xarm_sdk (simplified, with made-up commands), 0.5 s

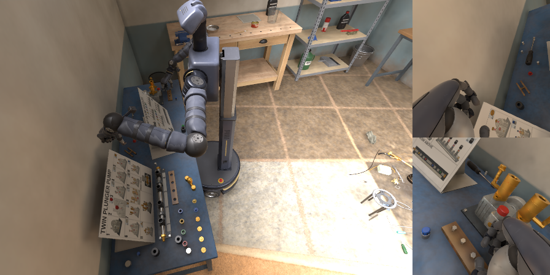R 374 -336 835, -9 20 -98, 72 69 7, 9, tips 18 30 106, 18 64 107, 6 43 74, -10 41 66, -21 39 60. L 419 460 1153, 0 0 -100, -88 48 0, 23, tips 17 -21 106, 16 -73 108, 6 -44 74, -10 -40 66, -21 -39 60. Base. Camera -46 1007 1860, 6 -63 -77, -100 -5 -4
right.set_servo_cartesian([374.1, -335.9, 834.9, 175.7, -12.0, 134.5])
right.set_gripper_position(75)
right.move_thumb(17.5, 30.1, 106.4)
right.move_index(18.0, 63.9, 107.4)
right.move_middle(6.2, 43.4, 74.3)
right.move_ring(-9.9, 40.5, 66.2)
right.move_little(-21.4, 38.9, 60.0)
left.set_servo_cartesian([419.3, 459.8, 1153.3, -179.8, 0.0, -118.4])
left.set_gripper_position(202)
left.move_thumb(16.8, -20.6, 106.3)
left.move_index(16.4, -73.2, 107.9)
left.move_middle(6.4, -43.7, 73.8)
left.move_ring(-9.8, -40.4, 66.0)
left.move_little(-21.1, -38.8, 59.9)
base.move(0.0, 0.0, 0.0)

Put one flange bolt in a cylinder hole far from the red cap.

right.set_servo_cartesian([371.1, -330.0, 806.1, 175.7, -11.9, 134.5])
right.set_gripper_position(74)
right.move_thumb(17.4, 30.0, 106.5)
right.move_middle(5.7, 43.4, 74.1)
right.move_little(-21.1, 38.9, 60.3)
left.set_gripper_position(203)
left.move_thumb(16.9, -20.7, 106.3)
left.move_index(16.3, -72.7, 107.6)
left.move_ring(-9.8, -40.4, 65.7)
left.move_little(-20.9, -38.7, 59.9)
